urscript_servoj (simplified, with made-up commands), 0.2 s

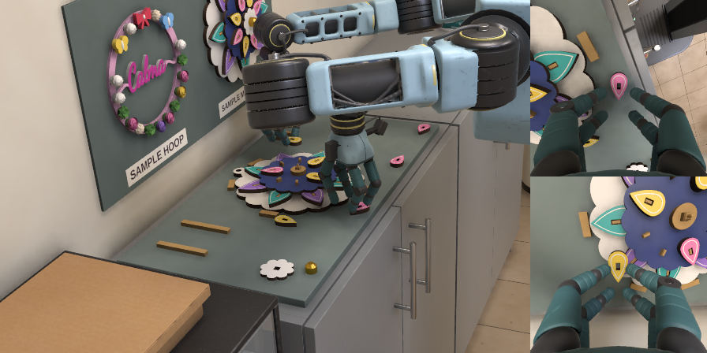R joints 72 18 -74 69 -110 93 142, 555 -89 74, 0 0 -100, 7 100 0, 18, tips 18 -17 132, 19 17 131, -19 12 130, -19 -13 130. L joints 91 36 -110 126 -101 74 -114, 335 86 51, 0 0 -100, -91 42 0, 29, tips 18 22 131, 19 -23 131, -19 -23 131, -19 22 131. Torso joints 678. Base. Camera -178 1299 747, 44 -78 -44, -89 -45 -9
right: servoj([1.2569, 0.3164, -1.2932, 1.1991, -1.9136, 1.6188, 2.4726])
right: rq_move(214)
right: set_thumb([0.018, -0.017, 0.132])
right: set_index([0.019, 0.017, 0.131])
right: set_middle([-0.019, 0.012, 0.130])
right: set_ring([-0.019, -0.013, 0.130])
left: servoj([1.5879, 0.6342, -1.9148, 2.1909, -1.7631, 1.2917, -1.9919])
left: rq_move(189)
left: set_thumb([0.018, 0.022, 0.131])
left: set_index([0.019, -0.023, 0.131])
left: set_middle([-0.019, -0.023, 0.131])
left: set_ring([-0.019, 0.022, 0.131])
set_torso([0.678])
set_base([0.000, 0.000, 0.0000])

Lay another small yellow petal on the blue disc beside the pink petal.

right: servoj([1.2535, 0.1722, -1.2914, 1.1137, -1.9497, 1.6221, 2.8067])
right: rq_move(248)
right: set_thumb([0.018, -0.014, 0.131])
right: set_index([0.019, 0.013, 0.130])
right: set_middle([-0.019, 0.013, 0.130])
left: servoj([1.5879, 0.6344, -1.9149, 2.1918, -1.7637, 1.2914, -1.9912])
left: set_ring([-0.019, 0.023, 0.131])
set_base([0.000, 0.000, 0.0002])
